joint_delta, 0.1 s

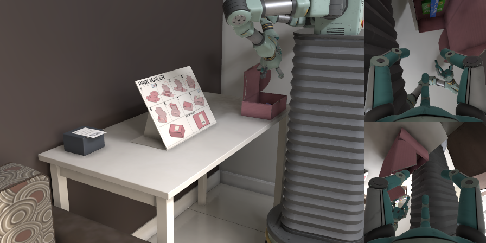R joints 51 61 -53 109 145 -123 -101, 356 -286 1024, -35 33 -88, -93 -20 30, 73, tips 0 -44 147, 39 22 147, -38 22 147. L joints 90 36 -137 137 -14 -23 17, 290 -6 1006, 1 -83 -56, 95 19 -26, 72, tips 0 44 146, 39 -22 146, -38 -22 147. Torso joints 493. Base. Camera -150 1988 1373, 40 -87 -30, -91 -42 0

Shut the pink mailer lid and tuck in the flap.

R472482561476559434491501t500500500i501500500m500500500 L499500500500500500500501t500500500i500500500m500500500 B500500500
